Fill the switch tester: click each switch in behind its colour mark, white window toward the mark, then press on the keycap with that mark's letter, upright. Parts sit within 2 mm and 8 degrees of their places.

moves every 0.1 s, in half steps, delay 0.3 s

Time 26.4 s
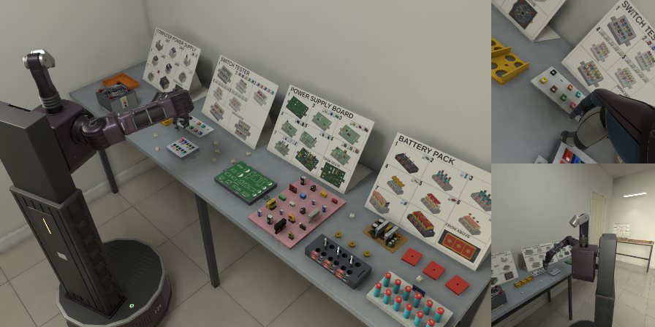C540 R408788673495600495574507567013t512522605i513558605m505537562r492534555l482533550e424715605

R491506565507498495500e466518544
R495516536e478516527
R496518512e490514513
R498510502
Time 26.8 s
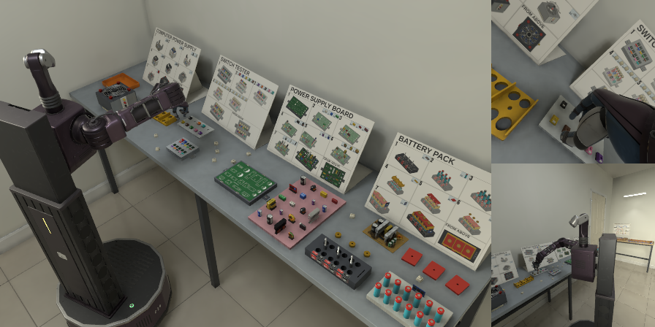C540 R406789694499600499573502568013t512522605i513557605m505537562r492534555l482533550e414718620

hold
hold
hold
hold
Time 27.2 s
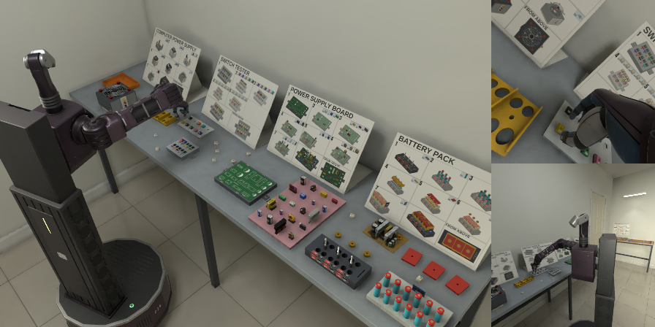C540 R406791695500600500573500569013t512522605i513557605m505537562r492534555l482533550e413720621

R498504500
R498510500
R498520500
R500524500
R498524500
R498520500
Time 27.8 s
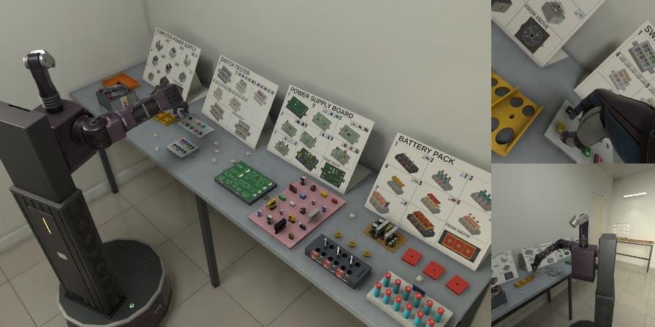C540 R406793695500600500573500569013t512522605i513557605m505537562r492534555l482533550e413721622

R498514500
Rt500505500i500495500
hold
Ri500494500
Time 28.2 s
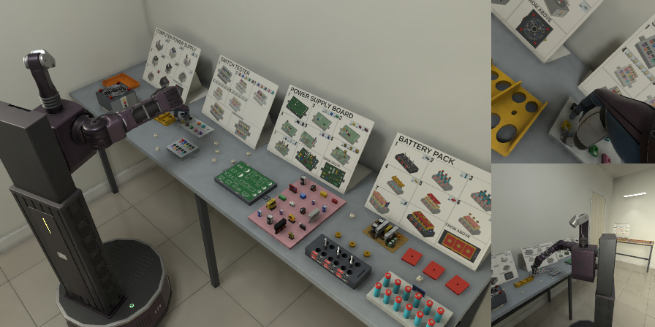C540 R406797695500600500573500569013t512522605i513557605m505537562r492534555l482533550e412724622

Rt500505500i500494500
R498500500i500494500
Rt500501499i500498499
R498498498t501503499i501496499m500500499r500500499
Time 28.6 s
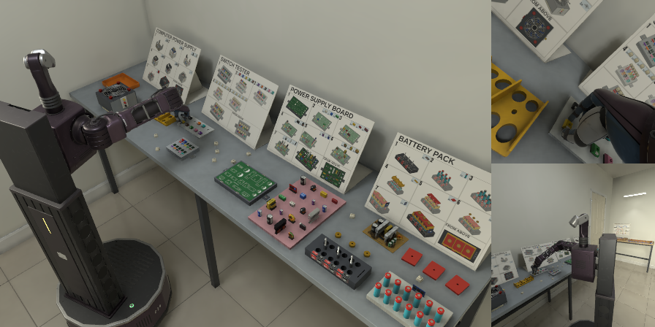C540 R406798695500600500573500569005t513526605i513552606m505537562r492534555l482533550e412724622

R497488495m500500498r500501498l500500499
R499472492
R504454474t500503499i500497499m500500498l500501498
R509446451
